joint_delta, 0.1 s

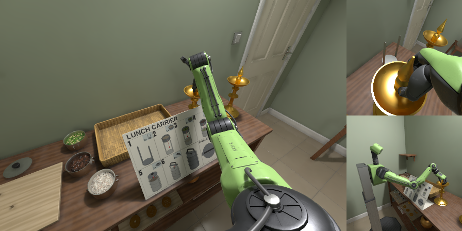R joints 54 37 76 -103 64, 613 -518 270, 29 8 -95, 13 -99 -4, 22, tips 13 30 123, 22 69 125, 4 66 124, -12 63 122. Torso joints 696. Base. Head -33 40. Camera 121 -47 641, 64 -42 -64, -55 -84 0

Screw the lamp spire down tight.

R500501499500505486t504508498i499494499m500498500r500500500 B500500500
